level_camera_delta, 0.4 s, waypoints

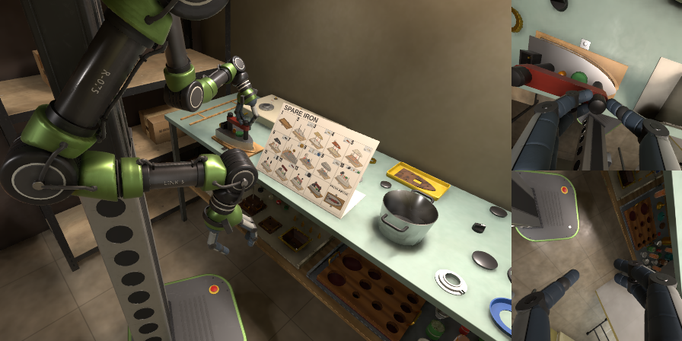R -21 623 536, 29 95 11, 89 -31 34, 49, tips 0 -34 146, 12 32 147, -12 32 147. L -15 631 1242, -1 100 0, 85 1 -53, 20, tips 0 22 144, 12 -14 146, -12 -17 147. Base. Camera 775, 3 59 81, 100 -4 0

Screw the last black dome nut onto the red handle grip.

R500500499500500500501t500500500i500500500m500500500 L500500500500385499501t500500500i500500500m500501500 B500500500
